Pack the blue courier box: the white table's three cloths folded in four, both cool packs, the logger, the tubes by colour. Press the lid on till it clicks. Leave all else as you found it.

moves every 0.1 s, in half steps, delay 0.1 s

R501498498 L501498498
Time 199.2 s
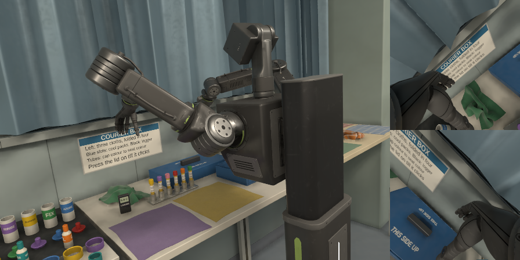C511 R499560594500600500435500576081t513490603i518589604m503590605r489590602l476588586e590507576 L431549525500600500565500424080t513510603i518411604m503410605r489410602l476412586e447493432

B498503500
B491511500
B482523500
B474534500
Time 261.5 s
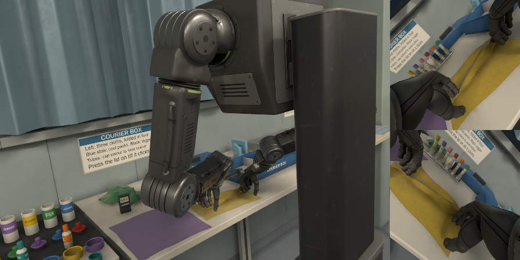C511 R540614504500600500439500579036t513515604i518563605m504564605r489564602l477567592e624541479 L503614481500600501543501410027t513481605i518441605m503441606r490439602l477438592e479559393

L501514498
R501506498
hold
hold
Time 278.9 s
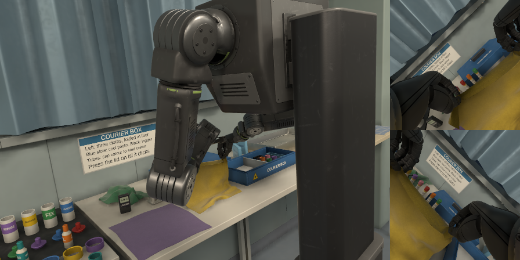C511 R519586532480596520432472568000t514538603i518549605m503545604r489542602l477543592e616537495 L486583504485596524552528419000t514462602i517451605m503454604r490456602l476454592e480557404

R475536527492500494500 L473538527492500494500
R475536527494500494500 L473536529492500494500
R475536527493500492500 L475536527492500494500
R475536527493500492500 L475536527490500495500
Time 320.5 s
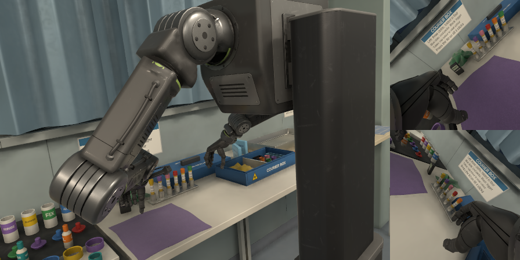C511 R508591519495600503412494547040t512513604i518566606m503566605r489566602l477568592e601523518 L444596457495600508557510419045t512489605i518432605m503431605r490431602l476430592e452541360

R425516404499526498500t500498500i500501500m500502500r500501500l500501500e415582467 L489514491495502497500
R425520404499526498500e407578462 L489516491494502495500
R427526403499524498500i500501500r500501500l500501500e405574456 L489518491494502495500
R428528407499524498500 L489522491
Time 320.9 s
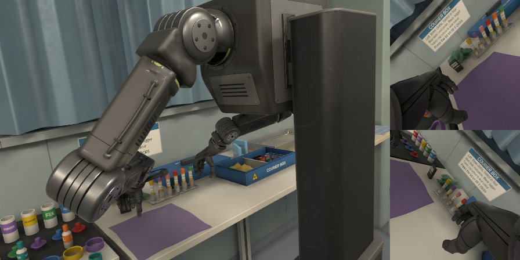C511 R496594505496600503419495559043t513511604i518567606m503567605r489567602l476569592e588536512 L442599456497600505557506418045t512489605i518432605m503431605r490431602l476430592e451540360

R431532412497522497500t500499500i500501500m500501500r500501500l500501500 L491524490495502497500
R437536417497520497500 L491528490
R441538424498520499500 L491530490497500497500
R447544430498518499500 L491534492498500499500
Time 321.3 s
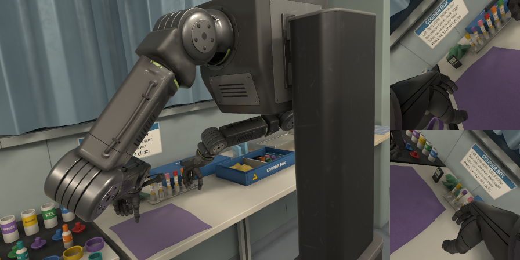C511 R485600492498600502426497568044t512511604i518567606m503568605r489568602l476570592e574545503 L440603454498600503556503417045t512489605i518432605m503431605r490431602l476430592e450540361

R455550441498516499500 L491540492
R463564448498514499500e443528444 L491550492
R471572461499512498500e451522448 L492556494
R481568470499510498500e460516458 L494554495
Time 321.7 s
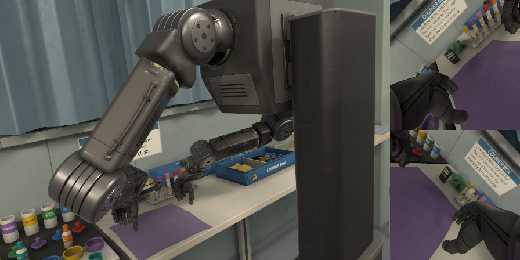C511 R479609483500600501432499574044t512511604i518567606m503568605r489568602l476570592e565551493 L438610453499600502556503417045t512489605i518432605m503431605r490431602l476430592e452542362

R488554481 L497544497
R495534489
L501512498
hold
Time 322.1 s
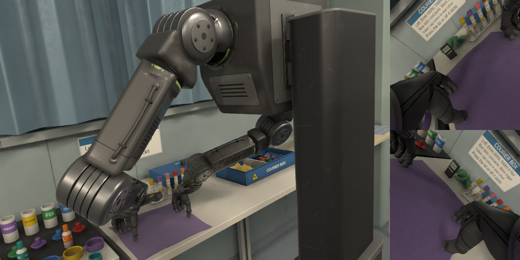C511 R477616481500600501434499575044t512511604i518567606m503568605r489568602l476570592e561552489 L438616453499600502556503417045t512489605i518432605m503431605r490431602l476430592e453543363

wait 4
R502498501 L502498501
hold
R503500503
hold
hold
hold
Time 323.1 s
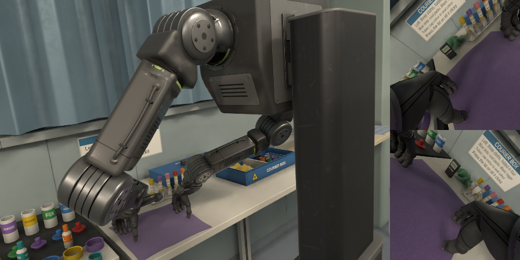C511 R477617481500600501434499575045t512511604i518567606m503568605r489568602l476570592e561552489 L438616453499600502556503417045t512489605i518432605m503431605r490431602l476430592e453543363

hold
R504502499 L502500499
R504504499 L502504499
R504506499 L502506501
R502508499 L502506501
L502506501
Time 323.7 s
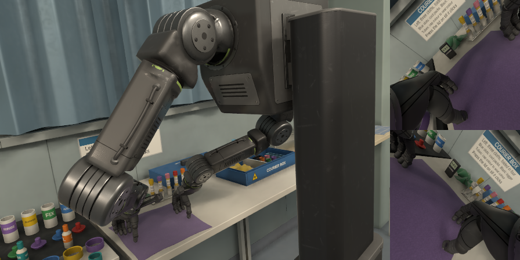C511 R477617481500600501434499575045t512511604i518568606m503568605r489568602l476570592e561552489 L438617453499600502556503417045t512490604i518432605m503431605r490431602l476430592e454544363

R502506499i499501500 Lt501500500
hold
L500504500500500500500t502500500
hold
Lt503500500
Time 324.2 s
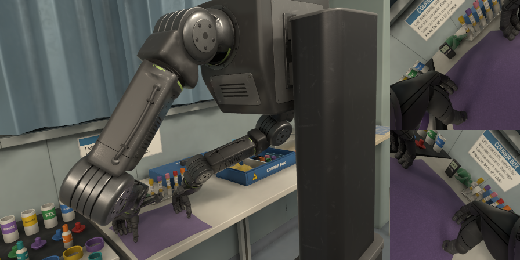C511 R477617481500600501434499575045t512511604i517568605m503568605r489568602l476570592e561552489 L438617453499600502556502417046t511490604i518432605m503431605r490431602l476430592e453544364

Rm501499500
L502504499t503500501
R504504501i500501499
Lm500501500
Rt501499501
Ri500500501 Lt503500500
Lt504499500
R502506499m499501500 L502504499500500500500
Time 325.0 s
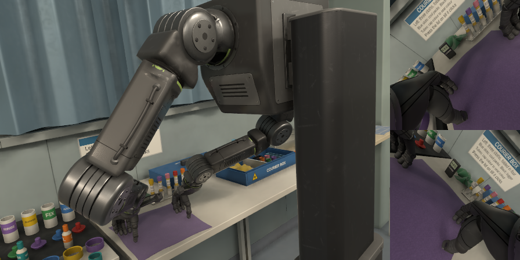C511 R477617481500600501434500575045t513511605i517569606m504568605r489568602l476570592e561552489 L438617453499600501556501417045t512490604i518432605m503432605r490431602l476430592e453544364

L502502499
R502506499500500500500
L502502499500500500500m500499500
Ri501499499
R504504499 L502504499
R504504499500500500500t500499499
Lt502500501
hold
Ri499501501 Lt501500500
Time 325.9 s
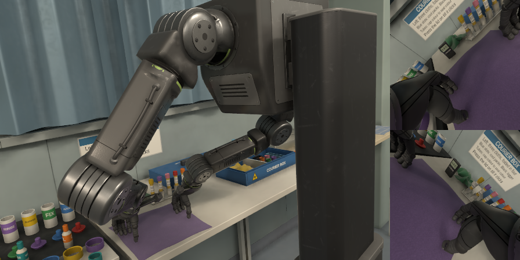C511 R477617481501600500434500575045t513510604i518568605m503568605r489568602l476570592e561552489 L438617453500600501556501417045t514489605i518432605m503431605r490431602l476430592e453543364

Rm500500501 Lt501500500
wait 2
Rt500501501 L502504499500500500500
R502506499 Lt500501500
R502506499500500500500 Lm500501500
R502506499501500502500 L502504499498500499500
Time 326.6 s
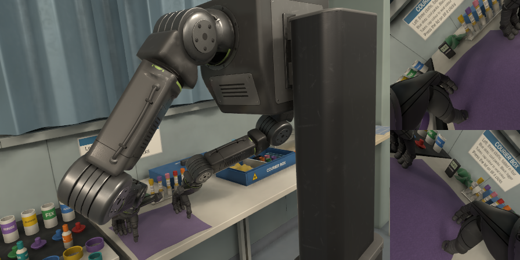C511 R477617481500600501434500575045t513510605i517568606m503568605r489568602l476570592e561552489 L438617453500600500556500417045t513489605i518432605m503432605r490431602l476430592e453543364

Rt500501500
R504506499m501500500
hold
Lm501500501
hold
Rt500501499 Lt499500500
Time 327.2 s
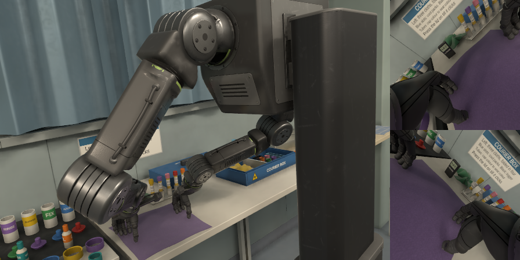C511 R477617481500600501434499575045t513510604i517568606m504568605r489568602l476570592e561552489 L438617453500600500556500417045t513490605i518432605m504432605r490431602l476430592e453543365

hold
Lm500499501
Rt500501500i501500499
hold
Rm499499501
Rt500501501
Ri499500501 L504506499500500500500
Lm499499501
L504504499
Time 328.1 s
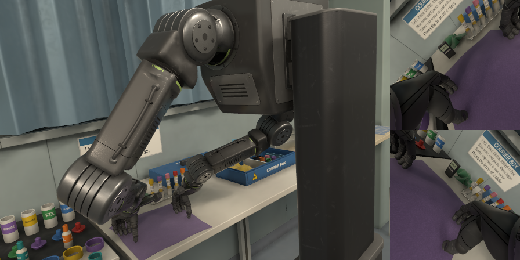C511 R477617481500600501434499575045t512511605i518568605m503568606r489568602l476570592e561552489 L438617453500600500556500417045t513490605i518432605m504432605r490431602l476430592e453543364

L502504499502500499500
hold
Rm500501500
L502506499m500498501
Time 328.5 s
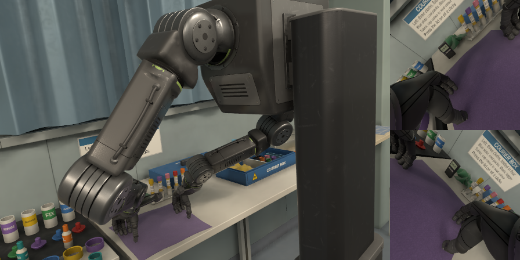C511 R477617481500600501434499575045t512511605i517568606m503568606r489568602l476570592e561552489 L438617453500600501556501417045t512490605i518432605m503432605r490431602l476430592e453543364

Rt501501500 Lm501498501
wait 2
Rt500502500i500497500m500498500r500498500l501498500 Lt501497500i500503500m500501501r500503500l501502500
Rt501507499r500495500l501494500 Lt501493500i500504500m500502500r500506500l501506500
Rt501514498i500493499m500496499 L502504499t501486498i500507499m500504499
Rt501520496i500490498m500494499r500496500l500496500 Lt502480497i500509499m500506499r500505500l500505500
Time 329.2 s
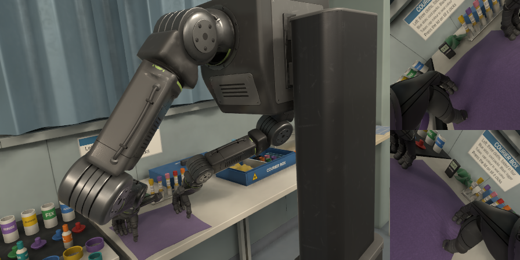C511 R477617481500600501434499575036t513517604i517565605m503566605r489564602l477565592e561552489 L438617453500600501556501417038t512485604i518436605m503434605r490436602l477435592e453543364

R502506499t501516497i500490498m500494499r500496500l500496500 Lt502483497i500508499m500507499r500504500l500504500
R502506499i500492499m500494500r500495500l500495500 L501504498t501489497i500507499m500507499r500505500l500505500
Rt500501500i500496500r500494500l500495500 L503504497t500498500m500505500r500506500l500506500
R504506499t499497502i500499501r500495500l500495500 L503504497t498515503i500492501m500496502r500496500l500496500
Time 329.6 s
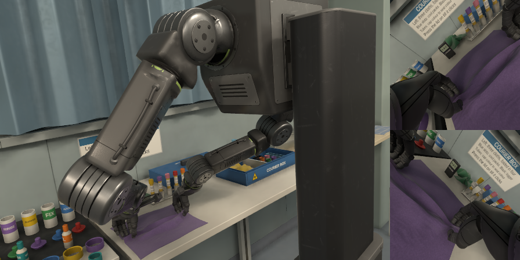C511 R477617481499600501434499575013t514531601i517556604m503558604r489558603l477560592e561552489 L438617453500600501556501417013t514469601i518445604m503442604r490442602l477441592e453544364

R502498499500500500500t499495502m500499501r500496500l500496500 L502498499i500489502m500494502
Rt500497502r500497500 Lt499513502i500489502m500493502
Rt500499500i500498500m500498500r500497500l500498500 Lt500509501i500493501m500494502
Rt500501500l500498500 Lt500507500m500496501
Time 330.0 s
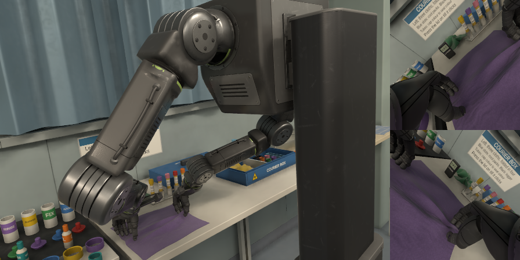C511 R477617481499600501434499575016t513527603i517556605m503557605r489554603l477556592e561552489 L438617453500600501556501417035t513483604i518434606m503436605r490436602l477435592e453543364

Rt500502500i500498500m500498500r500498500l500498500 Lt500505500i500498500
Rt500501500
Rt500499500l500499500 Li500501500
Rr500499500l500498500 Li500503500m500498501
R502504499l500499500 L502504499t500500501i500504500
R502506499t500497501i500501500m500501500r500503500l500503500 L502504499502500501500i500504499
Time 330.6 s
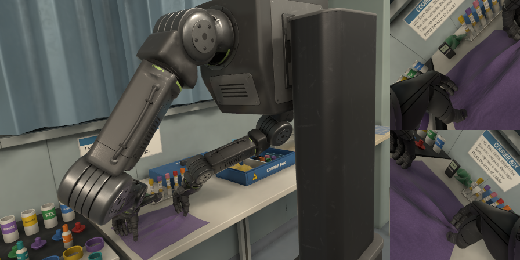C511 R477617481499600501434499575015t513527603i517554605m503555605r489551603l477553592e561552489 L438617453500600501556501417039t513487604i518434606m504436605r490436602l477435592e453543364

R502508499501500502500t500495502i500502501m500502501r500505500l500506500 Lt500499501m500499501
Rr500505500 L502506499t500499500
Rt500494502i500502501 L502506499502500501500t500499500
Rt500493501i500502500 Li500499500m499500500
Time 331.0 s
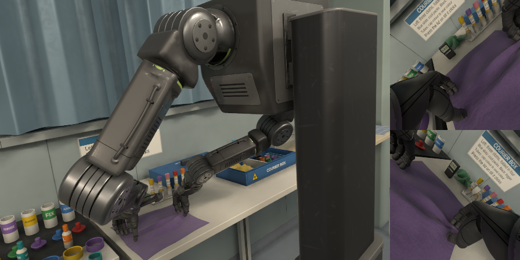C511 R476617481498600501434498575016t513527604i517555605m503556605r489556603l477558592e561552489 L438617453500600502556502417037t512486605i518438605m504435606r490436602l477435592e453544364

Rt500492501i501502500 Lt501498500
Rt500491501i501502500m500502500 L500506500m500501500
Rt500491501i500502500
R504506499t500491502m500502501 Lt501497499m500501499
Rt500491502 Lm500501499
Rt500496501m500501500r500497500l500498500 Lt501497500
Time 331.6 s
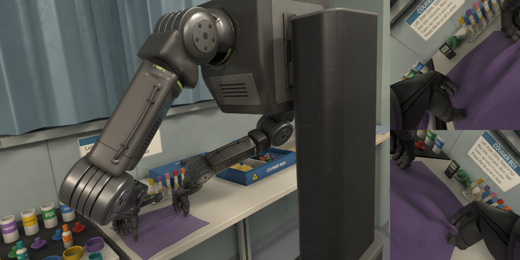C511 R476617481498600501434498575022t512523604i518558605m503557605r489557603l477558592e561552489 L438617453500600502556502417037t512486604i518437605m503436605r490436602l477435592e453544364

Rt501505499i500497499m500499499r500495500l500495500 Lt501497500
Rt501510498i500494499m500497499 Lt501496500
R502506501502500499500t501511497i500494499
Rm500498500 L500504500t502496500
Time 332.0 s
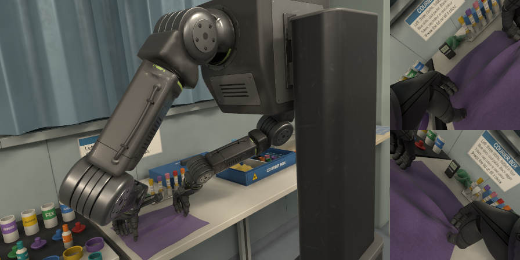C511 R477617481499600501434498575011t513530602i518553604m503555604r489552603l477554592e561552489 L438617453500600502556502417036t512485604i518437605m503437605r490436602l477435592e453544364

Rt500501500r500498500l500499500
R502506499t500497501i500500501
Rt500496502i500501501l500498500
hold
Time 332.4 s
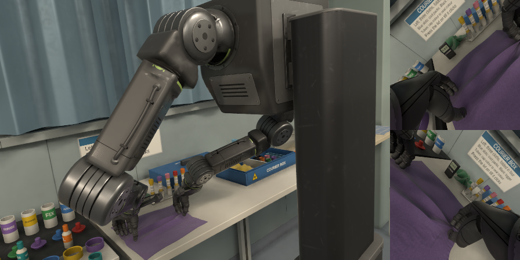C511 R476617481498600502434497575009t513531603i517551604m503554604r489550603l477552592e561552489 L438617453500600502556502417034t513484604i518437605m503437605r490436602l477435592e453544364

Rm500500501r500499500
Rt499496502l500499500 Lt501498500
R504506499501500502500r500499500 Lt501498501
R504508499503500503500r500499500 L500506500500500500500t500498500i500501500m500502500r500501500l500501500
Rt500495501i500501500r500501500l500501500 L502506499t500493499i500503500r500505500l500505500
R504508499t500494501i500502500r500503500l500503500 L503506497t501487497i500507499m500503499r500506500
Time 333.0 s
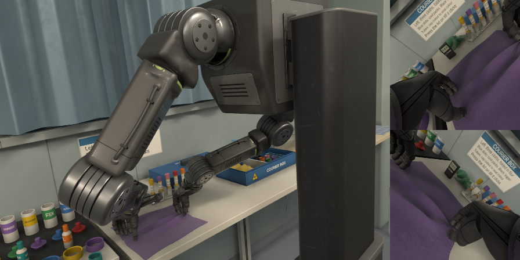C511 R476617481497600503434496575009t513531603i518552605m503554605r489549603l477551592e562553488 L438617453500600502556502417033t513483604i518437605m503438605r490437602l477436592e453544364

R504506499t499493501m500501500r500505500l500505500 Lt501481496i500509499m500505499l500504500
R506506498t499494502i500500501m500500501 L503504497t501483495i499509498m500506499r500503500l500503500
Rt499493502 L505502494502500501500t501488497i499508499m500505500r500503500l500504500
R507508496t500498501m500499500r500496500l500496500 L506502494i500506499m500504500r500504500l500504500
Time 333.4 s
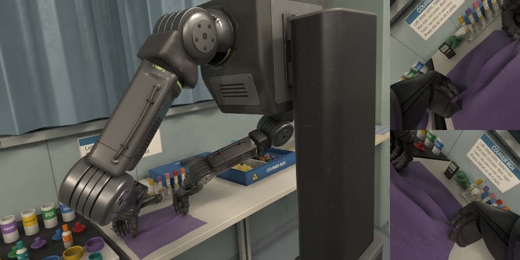C511 R476617481497600504434495575010t513530603i518553605m503553605r489554603l477555592e562553488 L438617453500600502556502417006t514464600i517447603m503444603r490443602l477441592e454544363

R507508496502500501500t501506499i500496499m500497499r500494500l500494500 L506504494m500504500r500505500l500504500
Rt501511496i500493497m500496498 L506504494t500499500r500505500l500504500
Rt501513495i500491497m500495498 L505506494t499500501i500503500r500504500l500504500
R504506499t501512495 L505506494
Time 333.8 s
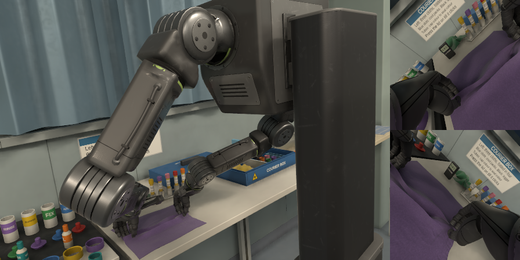C511 R477617481496600505434494575003t514535602i518551604m503551604r489549603l476550592e562553488 L439617452499600503556503417001t514462600i518449604m503448603r490449602l477447592e454544362

Rt501510496i499493498m500497499 L504506493501500502500t500495498i500506498m500503500
R505506496t501511496 L506506492t500493497i500507498m500504500r500502500l500502500
Rm500496499r500499500l500499500 L506506492t500492497
Rt501511495i500492497 L506508492i499508498m500503500
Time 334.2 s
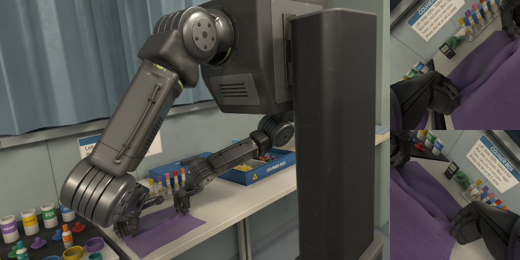C511 R477617481496600505434494575000t514537601i517550604m503550604r489548603l477550592e562553488 L439617452498600504556504417000t514462601i518450604m503450604r490451602l477449592e455544361

R506508498i500491497r500498500l500499500 L506508492t500492497r500501500l500501500
Rt501511495 L506508492t500491496i499509497m500504499r500502500l500502500
L505506490500500500500i500510497
R505506496 L505506490
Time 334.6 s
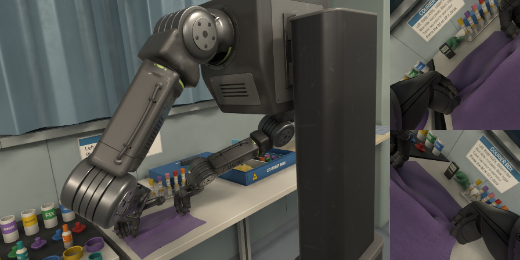C511 R477617481496600505434493575000t514538602i517550604m503550604r489547603l476549592e563553488 L440617451498600504556505417000t514461601i517449604m503451604r490453602l476451592e455544361

hold
R507508496 L506508492t501490496r500501500
R506508498500500500500 Lm501503499l500501500
L505506494
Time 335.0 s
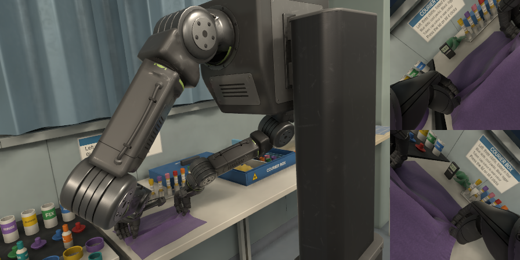C511 R477617480496600505434493575000t514538602i517550604m503550604r489546603l476549592e563553488 L440617450498600505556505417000t514461601i518450605m503451604r490454602l477452592e456544360

Li499511497
Lm500504499
hold
Lt501489495m500504499r500501500l500501500
Li500511496
Lr500501500
R504506499 Lm500504498
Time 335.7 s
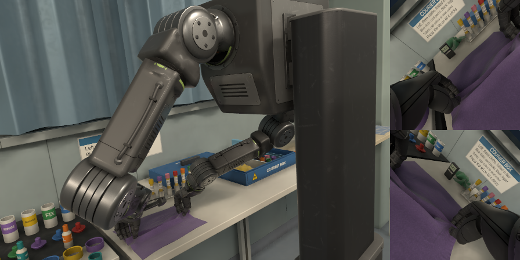C511 R477617480495600505434493575000t514538602i517550604m503550604r489546603l476549592e563553488 L440617450498600505556505417000t514462601i518450605m504452604r490455602l476454592e456544360

R504500499499502498500 L503500497
R504490499 L503492497i499511496
R502474501 L503476497
R501456502m500495499l500499500 L502456499501500502500
R501438504503500503500 L502438501503500503500
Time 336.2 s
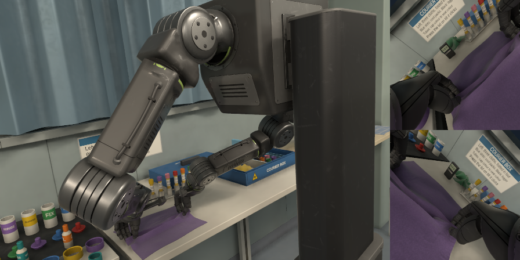C511 R477615480496600505435494575000t514537602i517550605m503550604r489546603l476548592e563553488 L440615449498600504556505417000t514462601i518450605m503452604r490456602l476454592e455542358

R504428505506498505500t501512495 L503428503508500506500
R504422507509494508500i500490497e511488528 L504422507511500507500
R503422510511492509500r500499499e517490522 L502420508513500509500
R504426511512492511500t501513494m501495498l501499500e524498511 L505424511516500510500
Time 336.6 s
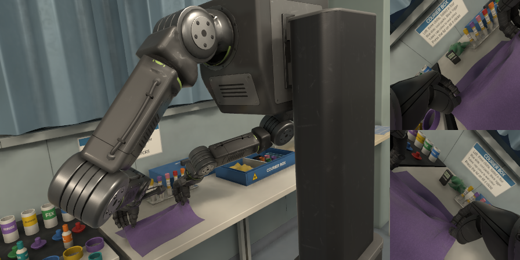C511 R477604481493599508434490574000t514537602i518550605m503549605r489546603l476548592e565552492 L440605450495600508556510417000t514462601i518450605m503452604r490456602l476454592e453539355

R504430511512492511500i499490496r500499500e529504498 L504430511516500510500
R507440515509494510500e527506494 L507440515513500509500
R507452517509496508500e524506495 L505450517511500507500
R506464521e520504496 L506462519
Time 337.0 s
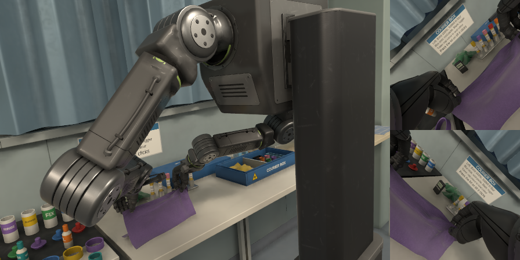C511 R477594483487598513431482570000t514537602i517550605m504549605r489545602l477547592e570552492 L441594452491598516555518418000t514462601i518450605m503452604r490456602l476454592e453538353

R508472525e518504497 L505470524
R509474531503500503500e522504495 L509474529502500501500
R512478534e527506492 L512478534502500501500
R514478540e531506491 L517480541
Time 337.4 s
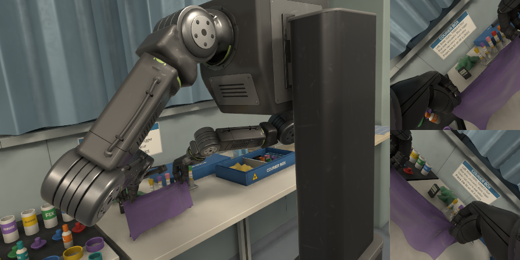C511 R478589487486598515431479570000t514537602i517550605m504549605r489545602l477547592e573553491 L441589456489598518555521419000t514462601i518450605m503452604r490456602l476454592e453539356

R518480547502500501500e529500499 L518480545
R520482552502500501500 L520480552502500501500
R522482558 L521482556
R525484561502500501500 L525484561502502501500
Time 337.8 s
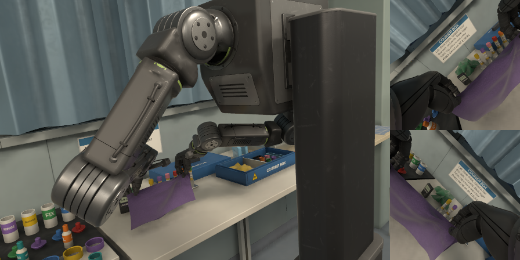C511 R480586494485598516431478569000t514537602i517550605m504549605r489545602l477547592e578552492 L443586464488597519555522419000t514462601i518450605m503452604r490456602l476454592e454543362

R527484567 L528486565
R530488570 L532486570
R532488576501500502500 L533488574
R533490580 L535488579502502501500e516526581
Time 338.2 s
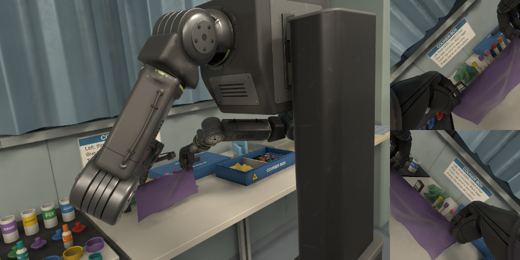C511 R484584505485597516431477569000t514537602i517550605m504549605r489545602l477547592e583549497 L447584474488597520554523419000t514462601i518450605m503452604r490456602l476454592e456548373

R533490582501500502500 L535490581e517522585
R533492582 L535492581e518520586
R533494580e535464539 L533494580e521516583
R529496568 L529496568
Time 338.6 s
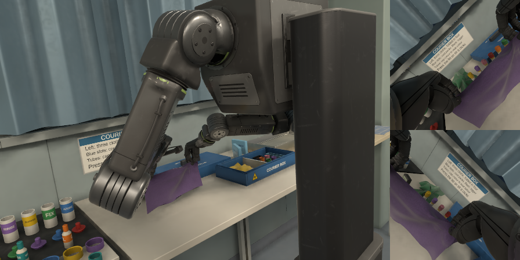C511 R489583518484597516432477569000t514537602i517550605m504549605r489545602l477547592e589544503 L452583487488597520553524419000t514462601i518450605m503452604r490456602l476454592e459552385

R523496556 L525496553
R516496533 L516496533
R509498516
hold
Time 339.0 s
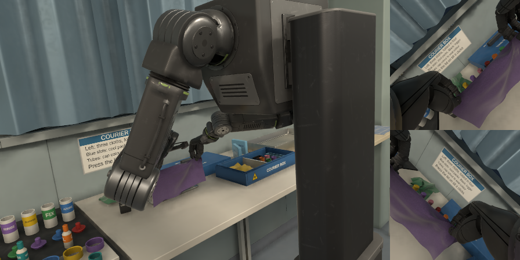C511 R493582526484597516432477569000t514537602i517550605m504549605r489545602l477547592e592541506 L456583495488597520553524419000t514462601i518450605m503452604r490456602l476454592e461553392

hold
hold
hold
hold
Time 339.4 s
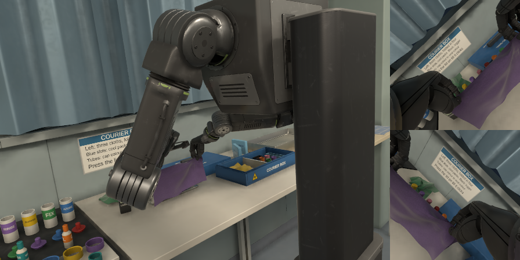C511 R493582527484597517432477569000t514537602i517550605m504549605r489545602l477547592e592541506 L456583496488597521553524419000t514462601i518450605m503452604r490456602l476454592e462553393

R501500496 L499500496
hold
hold
hold
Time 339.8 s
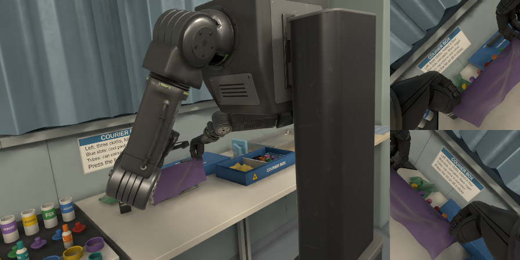C511 R493583526484597517432477569000t514537602i517550605m504549605r489545602l477547592e592541506 L456583495488597521553524419000t514462601i518450605m503452604r490456602l476454592e461553393

R499498498 L499500498
hold
hold
hold
